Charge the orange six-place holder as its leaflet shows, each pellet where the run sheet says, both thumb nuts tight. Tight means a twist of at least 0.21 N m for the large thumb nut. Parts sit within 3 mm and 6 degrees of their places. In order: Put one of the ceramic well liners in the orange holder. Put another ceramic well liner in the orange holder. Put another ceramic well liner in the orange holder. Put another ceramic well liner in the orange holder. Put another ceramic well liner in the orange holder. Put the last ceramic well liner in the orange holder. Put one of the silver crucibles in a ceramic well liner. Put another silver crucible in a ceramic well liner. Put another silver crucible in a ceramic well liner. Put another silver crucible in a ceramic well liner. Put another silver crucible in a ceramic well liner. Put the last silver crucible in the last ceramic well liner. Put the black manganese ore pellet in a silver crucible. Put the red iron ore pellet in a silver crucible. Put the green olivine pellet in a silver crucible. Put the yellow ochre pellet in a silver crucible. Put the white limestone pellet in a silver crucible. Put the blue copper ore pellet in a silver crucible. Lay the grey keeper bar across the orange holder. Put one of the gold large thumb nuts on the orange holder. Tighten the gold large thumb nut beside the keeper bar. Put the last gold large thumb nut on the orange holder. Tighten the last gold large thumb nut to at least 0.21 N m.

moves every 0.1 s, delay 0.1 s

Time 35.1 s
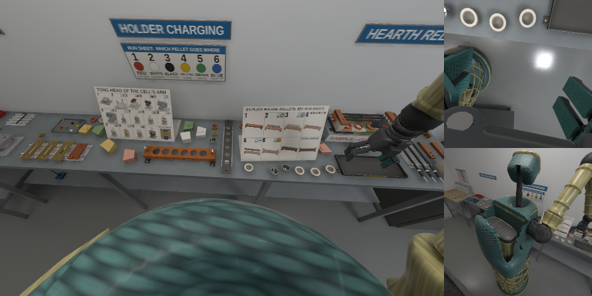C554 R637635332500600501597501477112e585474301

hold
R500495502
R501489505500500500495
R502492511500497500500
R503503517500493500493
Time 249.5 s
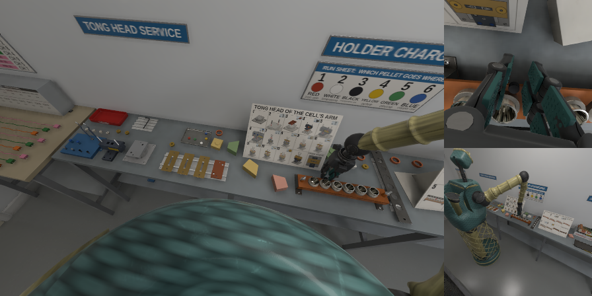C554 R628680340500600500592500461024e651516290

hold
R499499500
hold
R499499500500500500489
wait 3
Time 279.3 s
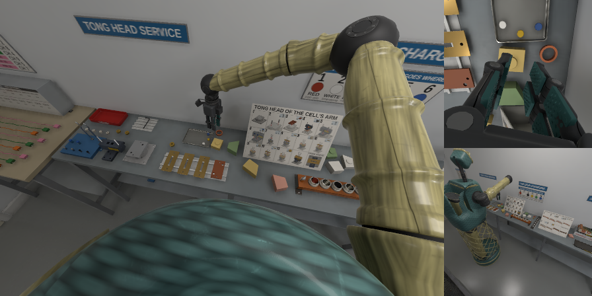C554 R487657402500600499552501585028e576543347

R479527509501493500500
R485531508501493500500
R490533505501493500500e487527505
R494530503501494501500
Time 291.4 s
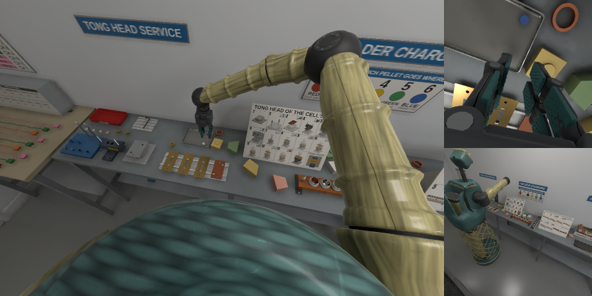C554 R476672399501600499599499485028e562552350

R493518504501504501500e491512502
R498511501501502500500e496507501
R500504500e500502500
hold
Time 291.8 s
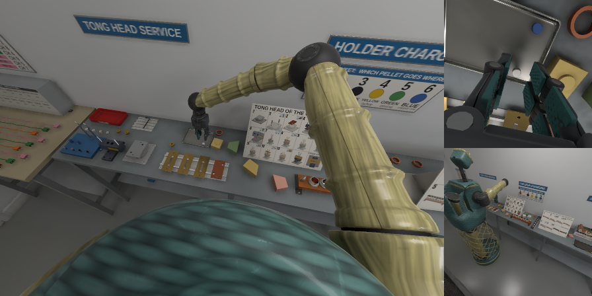C554 R473678401500600500598500480028e559556351

hold
hold
hold
R501500500
hold
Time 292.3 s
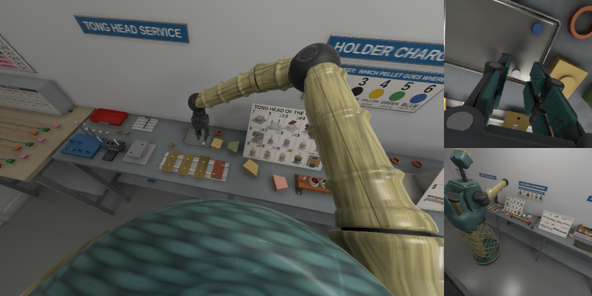C554 R473678401500600500598500480028e559556351

hold
hold
R500508500
R501517499
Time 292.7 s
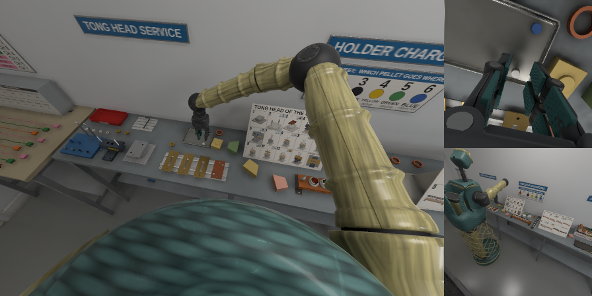C554 R473680401500600500598500480028e559557351

R500520499
R500518500e499513501
R500516499e500513501
R500512500
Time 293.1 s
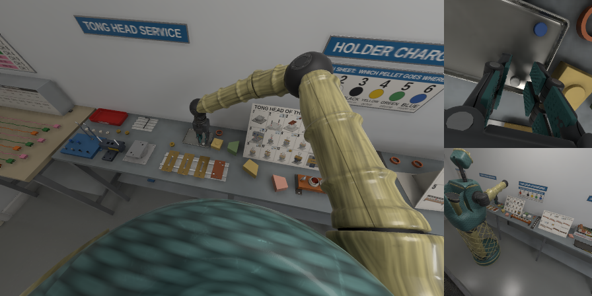C554 R473688401500600500598500480028e558563352

R500507500
hold
hold
R500499499500500500484
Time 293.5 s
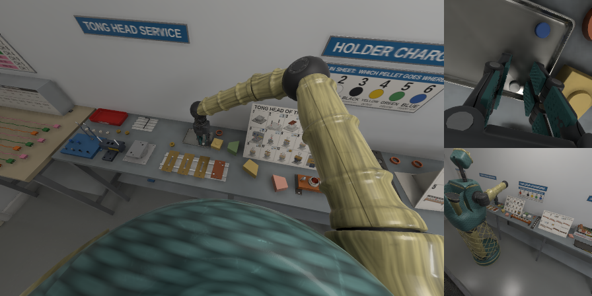C554 R473690401500600500598500480028e558564352

hold
hold
hold
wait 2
R501488500
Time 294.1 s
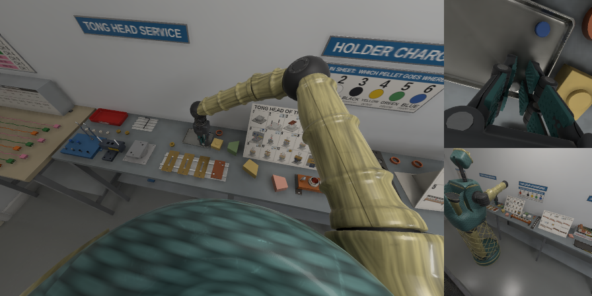C554 R473690401500600500598500480015e558564352

R502476499
R507469497e513477497
R512469494e519477496
R519470492e522475495
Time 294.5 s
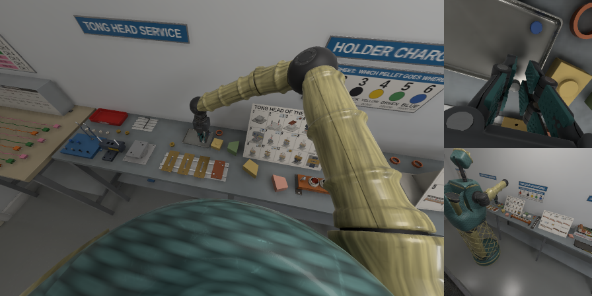C554 R475680400500600500598500480015e563554351

R524473490e526474493
R529478487e530476492
R533483485e532479491
R540487483e537479489
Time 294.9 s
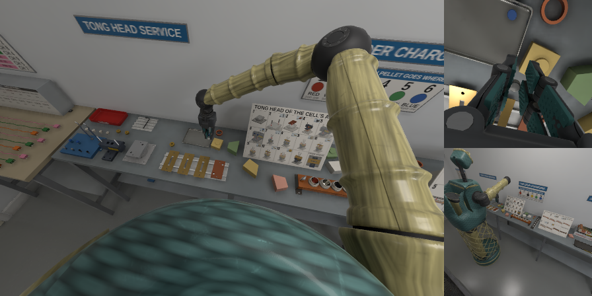C554 R486669395500600500598500480015e575543347

R545490480e540481487
R549493478e542482485
R551496477e542485484
R550498478e543486482
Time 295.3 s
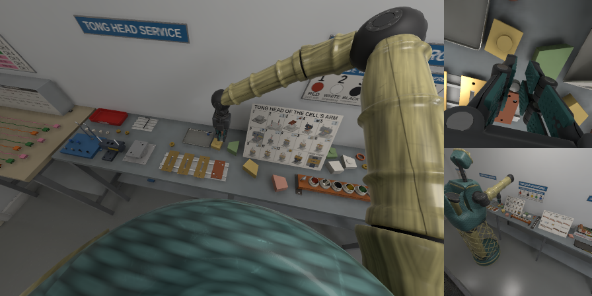C554 R506665386500600501598500480015e593535341

R550499477e541488481
R550499477e540489479
R552499477e541489477
R551499477e540491476
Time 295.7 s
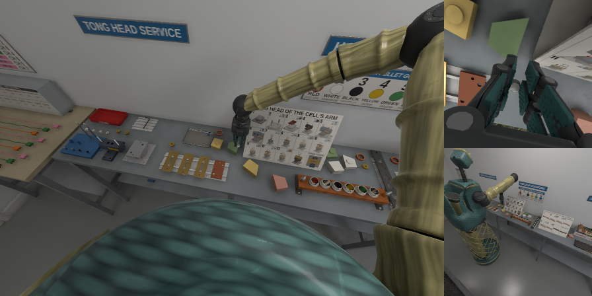C554 R527664376500600501598501480015e611530332

R551499477e540491474
R550499477e539493472
R550499477e539494470
R551499477e539495468
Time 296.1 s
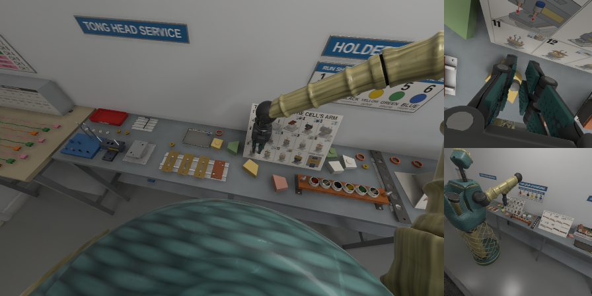C554 R546664367499600500598501480015e624527323

R551499477e538495466
R551498477e536496464
R550498477e536498462
R550498477e536499459
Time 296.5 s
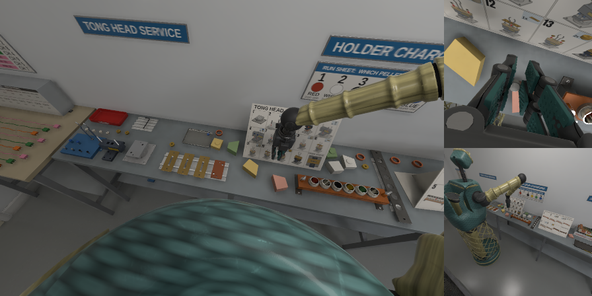C554 R571663356499600501598501480015e645525303

R550499476e534500457
R551499477e532501455
R550499477e531503454
R550499477e529505453
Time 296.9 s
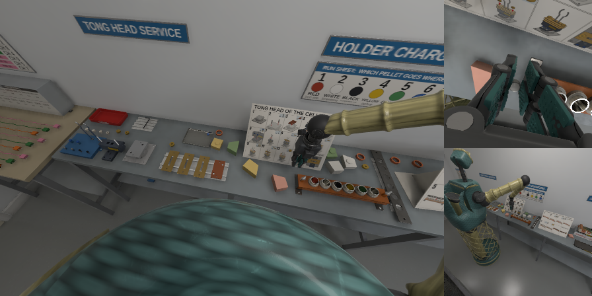C554 R593663346499600501598501480015e660526283

R550500477e527505451
R547504478499500499500e523509456
R542509480e519511463
R533514485e513512475
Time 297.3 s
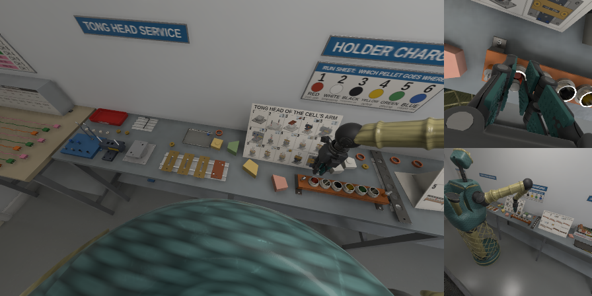C554 R614664337499600501598501480015e671530263

R523517490
R512518495
R505516498
R501509500
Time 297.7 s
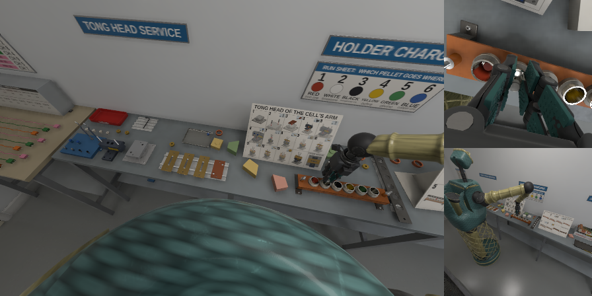C554 R622672333500600500598500480015e673534261

hold
R499500499
hold
hold
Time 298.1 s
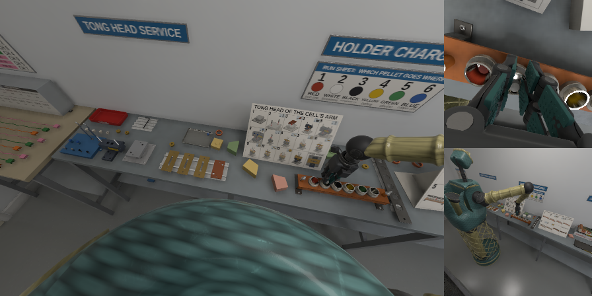C554 R623673332500600500598500480015e673534261

hold
R499499500500500500513
hold
hold
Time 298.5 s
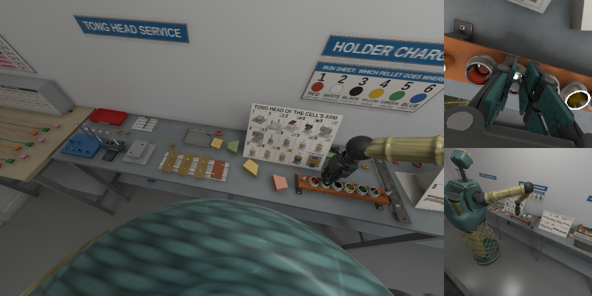C554 R622673332500600500598500480018e673534261

hold
R499500500
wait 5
R499499500
hold
hold
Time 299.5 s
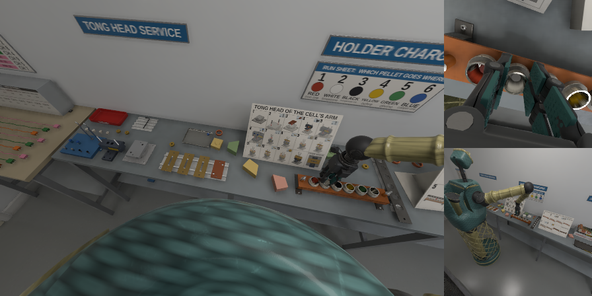C554 R622673332500600500598500480029e673534261

hold
R497489501
R495479502e501491490
R491474504e499490493
R486475508e495488502
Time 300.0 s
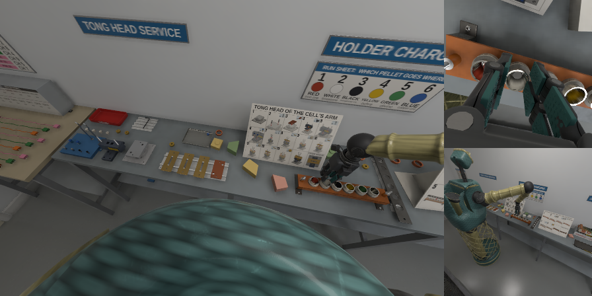C554 R621669333500600500598500480028e673532259

R478478513e490486514
R472481516e487485521
R465484519e483486530
R459487522e479487538
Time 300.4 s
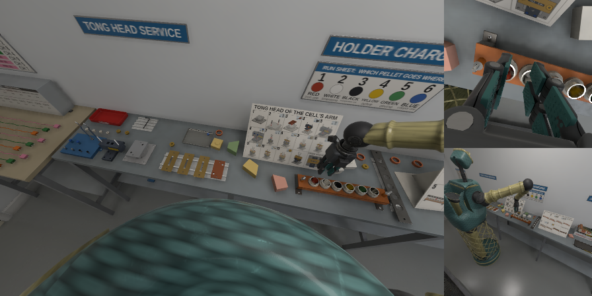C554 R611658338500600500598500480028e667525267

R455491525e475489543
R453494527e472491545
R451496528e469493546
R451497528e469495544
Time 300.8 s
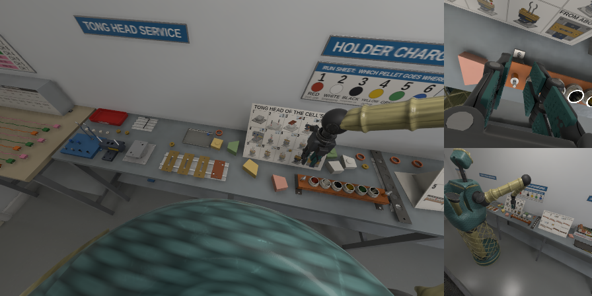C554 R594655348501600500598499480028e658521282

R452499526e468498542
R452499527e467499540
R452499527e466500538
R452498527e465502536
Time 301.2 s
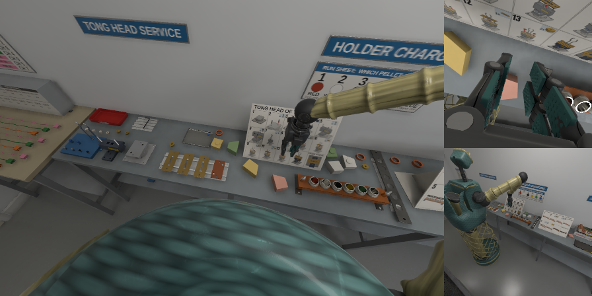C554 R571654361501600499598499480028e639520306

R452498527e466503533
R451499527e464504532
R452499527e463504530
R452498527e464506528
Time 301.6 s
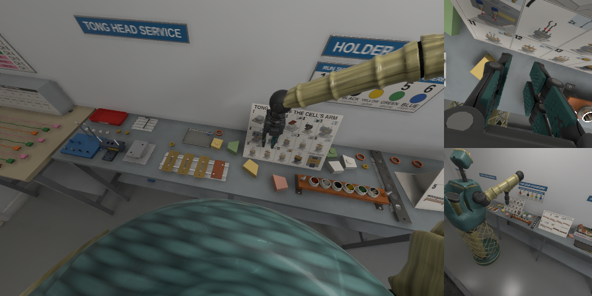C554 R550653372501600499598499480028e623521320

R452498527e464507526
R452498526e463508525
R452499526e462509524
R452499527e462509522
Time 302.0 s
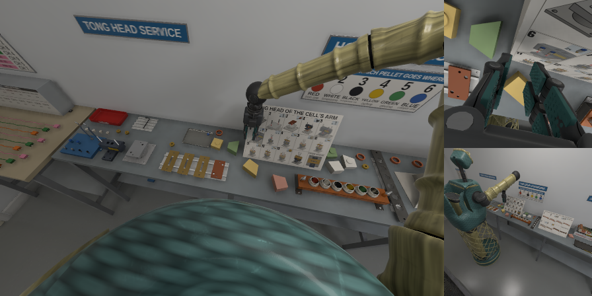C554 R530652384501600499598499480028e606525332

R452499526e461510520
R452499526e461512519
R453501526e461515518
R455503525e461515516
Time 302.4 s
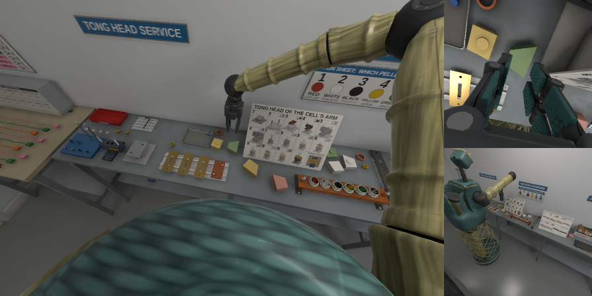C554 R509652395501600499598499480028e589531340

R458507523e462518515
R462510521e466519513
R467515518502500501500e469519511
R472518516e472519509
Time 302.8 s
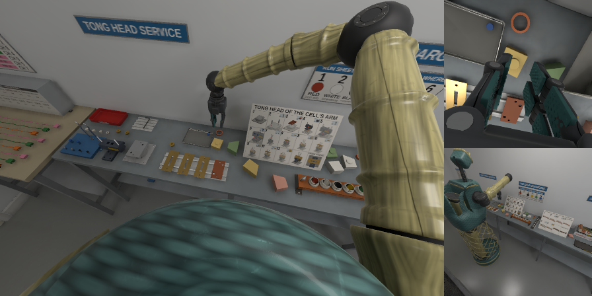C554 R493655404500600499598499480028e577537345

R476523513501500500500e475525509
R480527511
R486532508
R490533506
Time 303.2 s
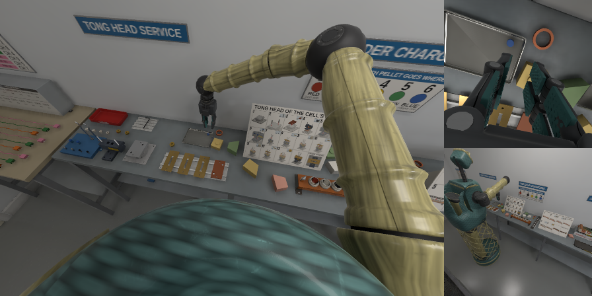C554 R481666411500600499598500480028e563550350

R495530504e490522504
R498524501e496519503
R501514500e501510501
Re501502500
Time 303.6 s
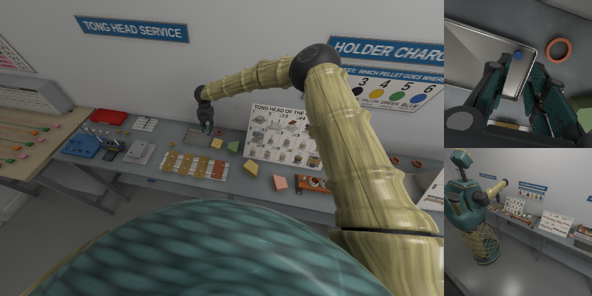C554 R479678412500600499598500480028e560558351

hold
hold
R497508501
R494517501
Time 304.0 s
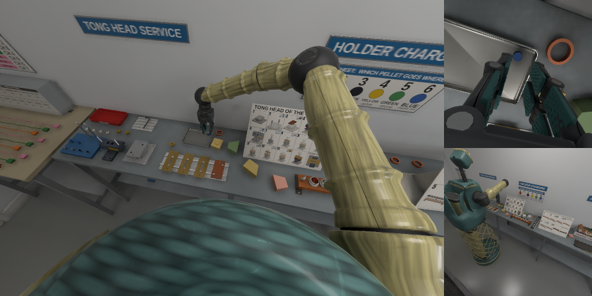C554 R479678412500600500598500480028e560558351

R494520500
R496517500
R499515500
R501512500
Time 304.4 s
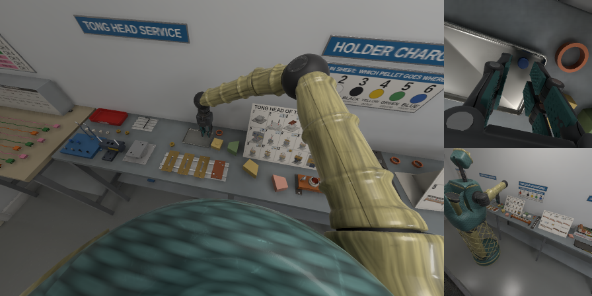C554 R477687413500600500598500480028e556564352

R500507500
hold
hold
R500499499500500500484
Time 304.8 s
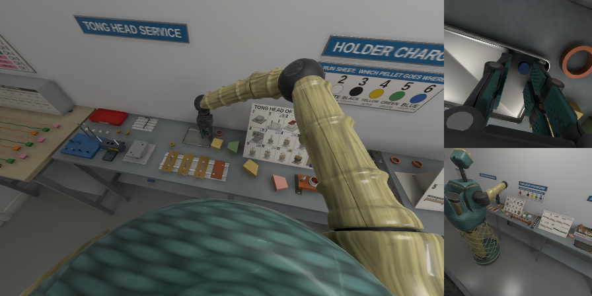C554 R477689413500600500598500480028e555565352

hold
hold
R500500500
hold
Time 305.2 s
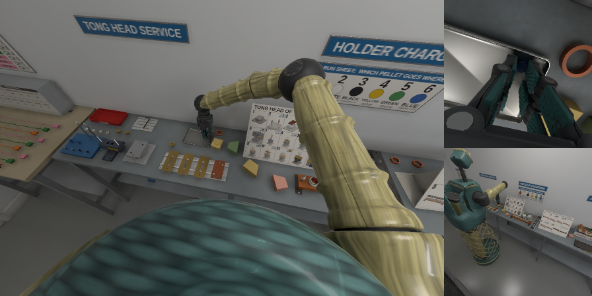C554 R477689413500600500598500480015e555565352

hold
R500488500e505493499
R501474500e509483498
R504462499e512474497
R506457497e514470496
